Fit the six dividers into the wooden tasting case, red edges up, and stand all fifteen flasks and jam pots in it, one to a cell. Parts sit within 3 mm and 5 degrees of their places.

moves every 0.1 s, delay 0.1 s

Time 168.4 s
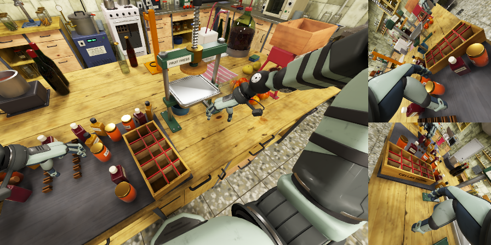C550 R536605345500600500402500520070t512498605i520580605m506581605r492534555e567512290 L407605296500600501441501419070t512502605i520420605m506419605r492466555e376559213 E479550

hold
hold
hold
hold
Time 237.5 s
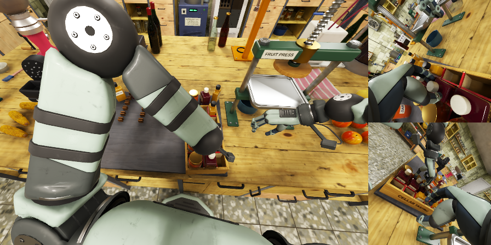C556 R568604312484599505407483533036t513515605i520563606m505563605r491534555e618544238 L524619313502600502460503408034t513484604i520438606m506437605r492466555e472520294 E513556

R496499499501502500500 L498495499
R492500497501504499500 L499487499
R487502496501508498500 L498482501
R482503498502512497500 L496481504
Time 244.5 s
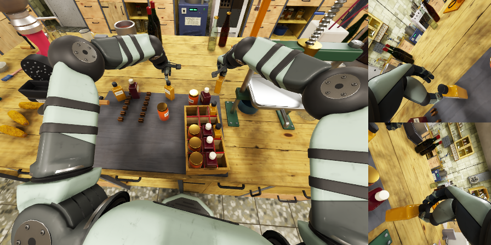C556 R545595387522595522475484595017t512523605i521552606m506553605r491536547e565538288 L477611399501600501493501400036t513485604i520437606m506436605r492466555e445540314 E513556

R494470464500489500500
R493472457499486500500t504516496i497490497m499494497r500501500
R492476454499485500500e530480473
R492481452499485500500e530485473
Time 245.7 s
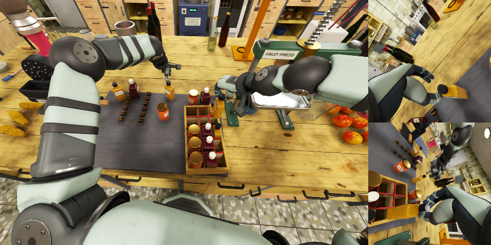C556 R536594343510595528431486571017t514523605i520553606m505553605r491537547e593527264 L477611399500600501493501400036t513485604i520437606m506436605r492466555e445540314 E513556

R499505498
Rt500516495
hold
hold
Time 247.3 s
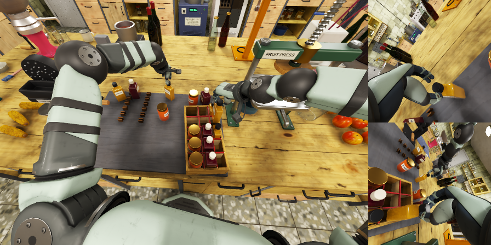C556 R536601343508596525431487571017t512523605i520553606m505553605r491537547e594530267 L477617399500600501493501400036t513485604i520437606m506436605r492466555e445543316 E513556

R500517498 L499507498t500495500i500506500m500505500
R499521498 L500503499m500505500
R499523499e502516511 L500500499t500495500i500506500m500505500
R500524499 Lt500496500i500506500m500505500
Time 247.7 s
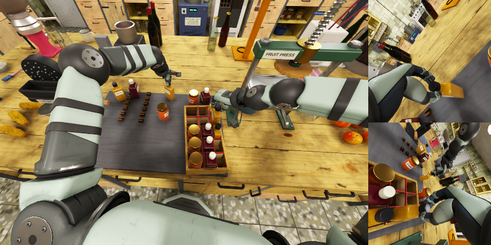C556 R536610343508597525431488571017t512523605i520553606m505553605r491537547e595534271 L477620399500600501493501400026t513480604i520443606m506441605r492466555e445544316 E513556

R501521499 Lt500496500i500506500m500505500
R500517499t501512497i499492498m500496499 Lt500496500i500506500m500505500
R500512498t500504499i500497499m500499499 Lt500501500i500501500m500506500
R499507499t500499500i500501500m500501500 Lm500506500
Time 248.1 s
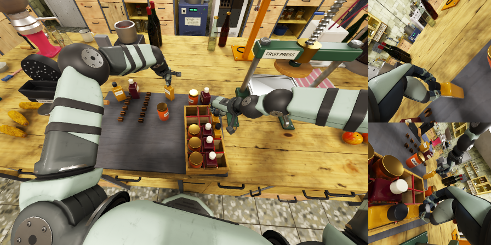C556 R536619343508596525431488571017t512523605i520553606m505553605r491537547e595539274 L477619399500600501493501400020t513479605i520447606m506447606r492466555e445544316 E513556

R499503499 Lt500496499i500504499m500501499
Ri499501500m500501500 Lt501489498i499507498m499502498r500500499
Rt501500500i500501500m500501500 Lt500488497r500500497
Rt500497500i500503500m500503500 Lt501488497i499506498m500504498
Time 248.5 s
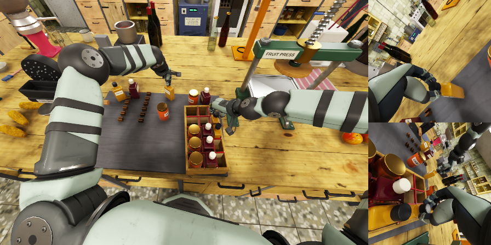C556 R536619343508596525431487571021t512521605i520555606m505555605r491537547e595539274 L477620399500600501493501400018t512478604i520448606m505448605r492466553e445544316 E513556

Rt501494499i500508499m500507500r500499502 Lt501488497i499507498
Rt501493499i500508499m500508500r500498505 Lm500505498r500500498
Rt500496499m500505500r500498505 Lr500500498
Rt500499500r500498506 Lt502488497r500500498
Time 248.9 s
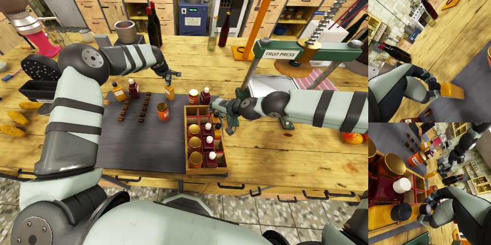C556 R536620343508596525431488571034t513515604i520562605m505562605r491535551e595539274 L477619399500600501493501400018t512478604i520449606m505448605r492466551e445544316 E513556

R500498499t500501500 L500498499t502487497r500500498
R500490499 L500491499i498508498r500500498
R500482498i500499500r500500501 L500482499r500500498
R504480496r500500501 L500474498t502485496i498509497m500506498r500499498
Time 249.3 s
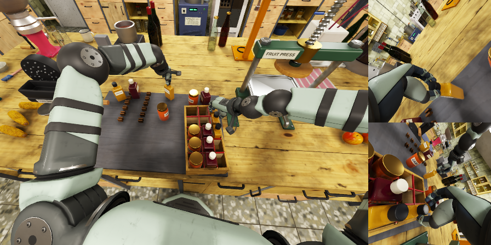C556 R536616343508596525431488571034t513516604i520563605m505562605r491533555e595537272 L477616399500600501493501400017t513478605i520448606m505448605r492466549e445542315 E513556

R511481493t500498500i500502500m501503500 L501472495
R525483487t500494500i500506500m501506500 L506475489500502500500
R538485481t500491500i500510500m500509500 L513479481500505500500r500499499
R546486478t500489500i500511500m500511500e533506461 L520479470500508500500
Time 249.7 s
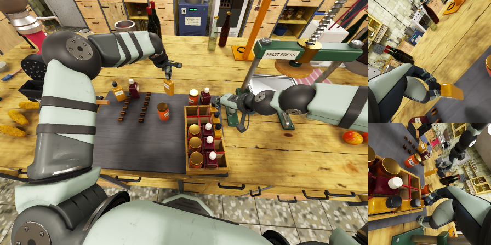C556 R546608338508596525431487571044t513511604i520568605m506567605r491533555e603535262 L480606395501600501489501401017t513478605i520449606m505448605r492465547e444535312 E513556

R548487476t500490500i500510500m500510500e533511458 L524477462500510500500e491480487
R547490476i500506500 L526477459500510500500e493481486
R543492478 L526478459500511500500e497482486
R533494484 L526479459500511500500e498482486
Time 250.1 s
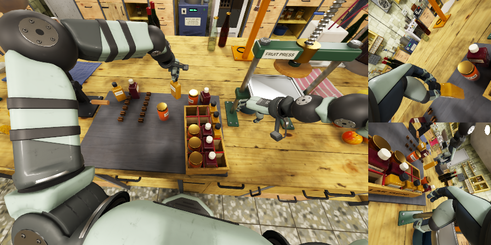C556 R566604328507596525431487571062t513502604i520577605m505577605r491533555e615541243 L491597378500600501474501403017t513478605i520449606m505448605r492464547e440526305 E513556

R521496490 L526480459500511500500
R510497495 L526482459499511500500
L527482458499511500500
R499499499 L527482458500511500500
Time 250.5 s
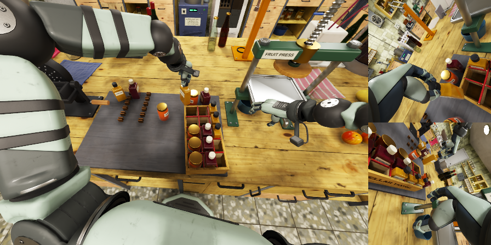C556 R572603326507597525431487571063t513501604i520577605m505577605r491533555e618543237 L503589360500600501458501409017t513478605i520449606m505448605r492464547e439519298 E513556

L527483457500511500500
L527484457500511500500
L527485457499512500500
L527487457499512500500
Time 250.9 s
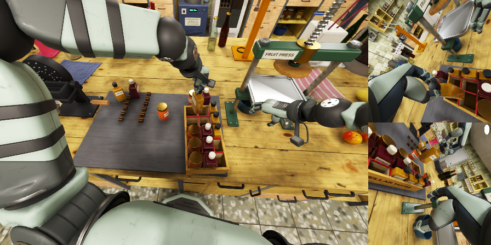C556 R572603326508597525431487571063t513501604i520577605m505577605r491533555e618543238 L517582339500600501441500419017t513478605i520449606m505448605r492464547e442513292 E513556

L528489457500511500500
L528492456500511499500
L528496456500512499500e512497495
L525503460500511500500
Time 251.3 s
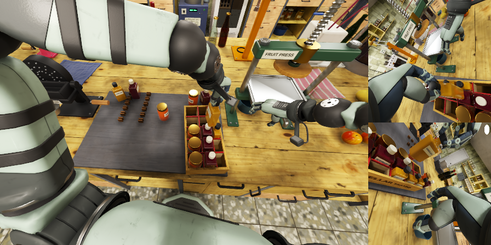C556 R572603326508597525431487571063t513501604i520577605m505577605r491533555e618543238 L530580321500600501428501431017t513478605i520449606m505448605r492464547e447509287 E513556

L521512466499509500500
L513522478499506500500
L505530489500503500500
L501527496
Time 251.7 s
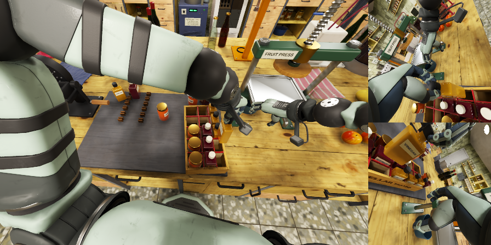C556 R572603326508597525431487571063t513501604i520577605m505577605r491533555e617543238 L535589313500600501423500436017t513478605i520449606m505448605r492464547e454511289 E513556

L499520499
L498510499
hold
hold
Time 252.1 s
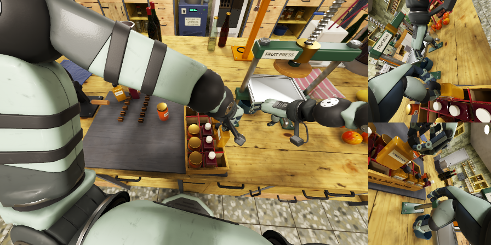C556 R572603326508597525431487571063t513501604i520577605m505577605r491533555e617543238 L536595313500600501423500436017t513478605i520449606m505448605r492464547e456512291 E513556

hold
hold
hold
L498499500
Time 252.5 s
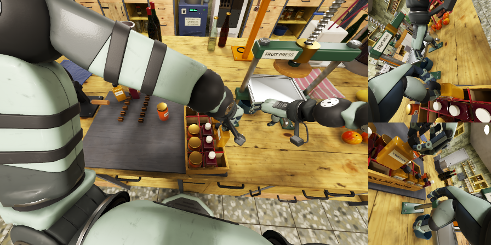C556 R572603326508597525431487571063t513501604i520577605m505577605r491533555e617543238 L536595313500600501423500436017t513478605i520449606m505448605r492464547e456512291 E513556

R498499499 L497499500
hold
hold
hold
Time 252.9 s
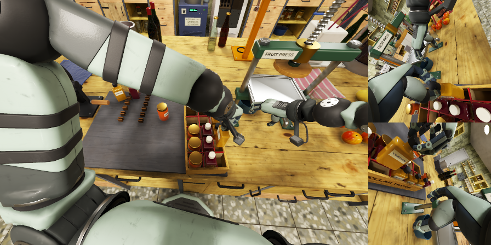C556 R572603326508597525431487571063t513501604i520577605m505577605r491533555e617543238 L535595313500600501423500436017t513478605i520449606m505448605r492464547e456512291 E513556

L499502500
L499505499500499499500
L499508499
L498510499501499499500
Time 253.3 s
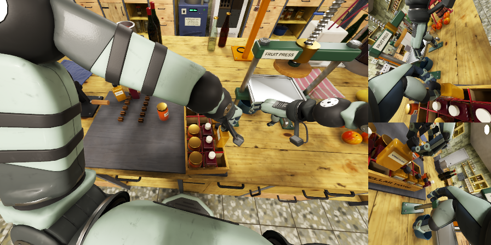C556 R572603326508597525431487571063t513501604i520577605m505577605r491533555e617543238 L535597313500600501423501436017t513478605i520449606m505448605r492464547e456513292 E513556

L498512499501498499500
L499514498
L499517498
L499521499
